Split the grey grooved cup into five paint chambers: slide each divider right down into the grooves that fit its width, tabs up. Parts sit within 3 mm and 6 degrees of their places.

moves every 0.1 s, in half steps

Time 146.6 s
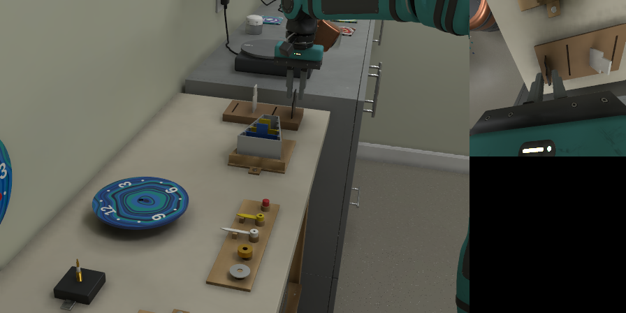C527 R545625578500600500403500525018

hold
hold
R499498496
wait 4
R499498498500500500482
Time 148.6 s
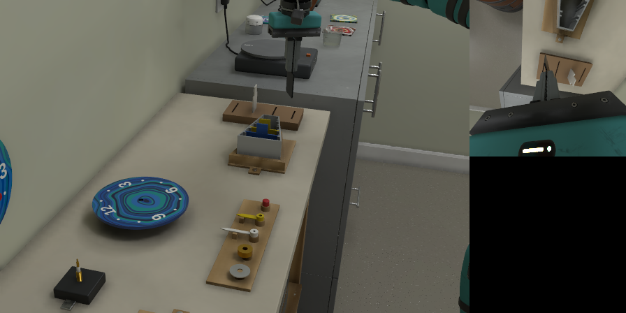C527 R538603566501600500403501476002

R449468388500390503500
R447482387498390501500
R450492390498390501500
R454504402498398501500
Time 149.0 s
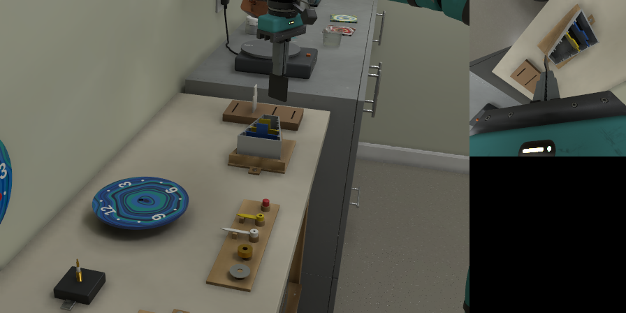C527 R530600548501600500436501423002

R461512414498408501500
R471520434498428501500
R481524454498452501500
R491524474498474501500
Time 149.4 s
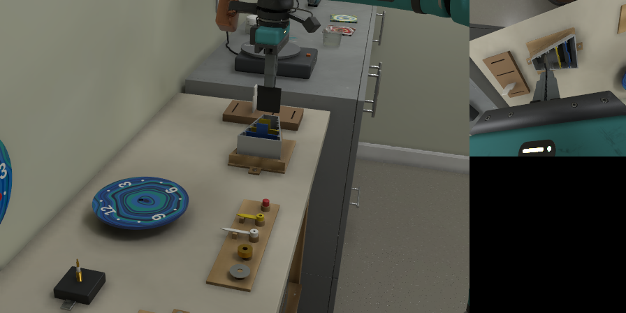C527 R525604537501600500471500404002

R496518488
R499510496
R500504497500498500500
R502500499
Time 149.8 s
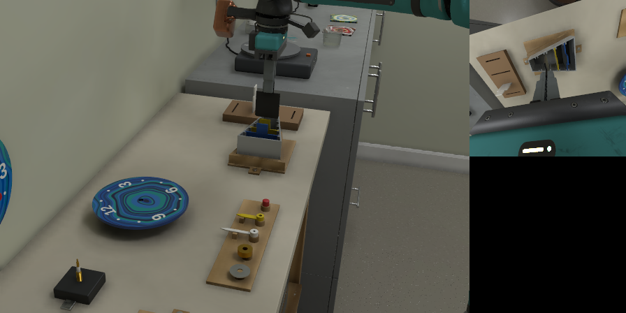C527 R524606537500600500474500403002

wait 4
R503498500
hold
hold
hold
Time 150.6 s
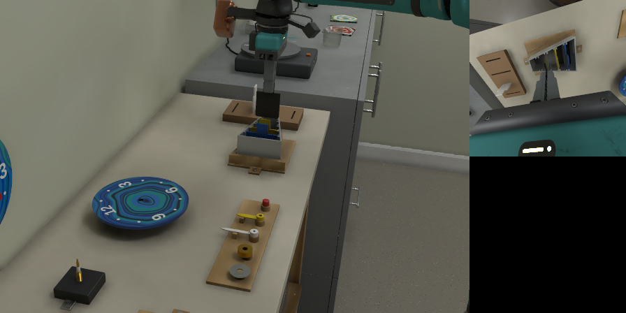C527 R525606537500600500474500403002

R503504498501500502500
R503508498
R503514498
R502516499
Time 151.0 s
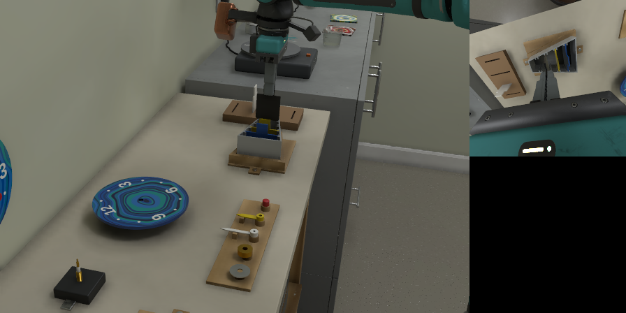C527 R525608537500600500474500403002

R502518499
R502520499
R502524499
R502530499
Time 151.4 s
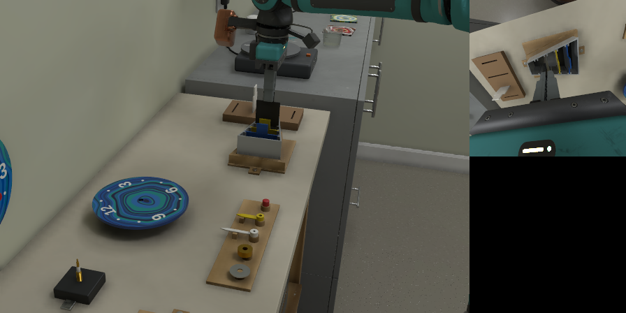C527 R525611537500600500474500403002

R502538499
R502546499
R502550499
R502550499
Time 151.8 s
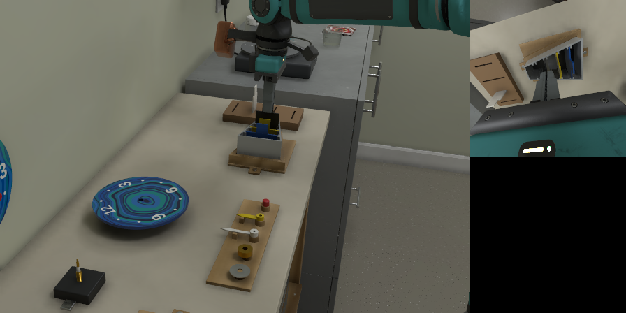C527 R525618537500600500474500403002

R502544499
R502538499
R502528499
R502522499
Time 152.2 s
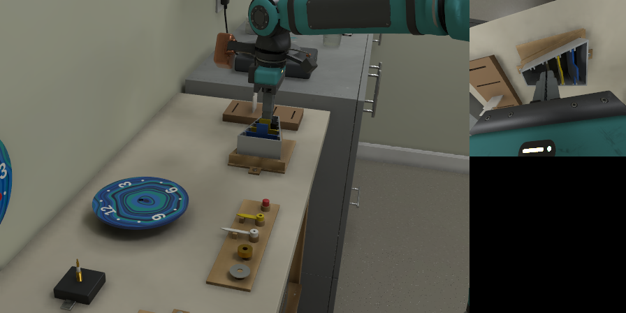C527 R525624537500600500474500403002

hold
hold
hold
R502506499500500500516
R502504499
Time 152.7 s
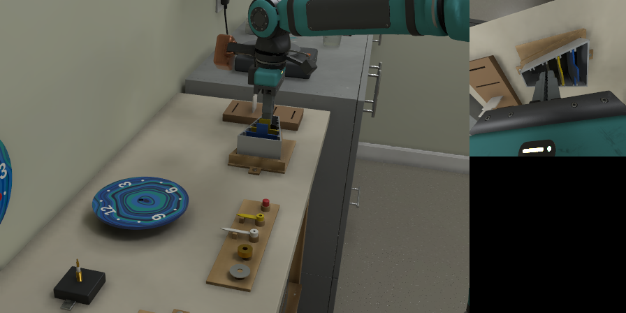C527 R525625537500600500474500403014

R502502499
R502492499
R502488499
R502486499
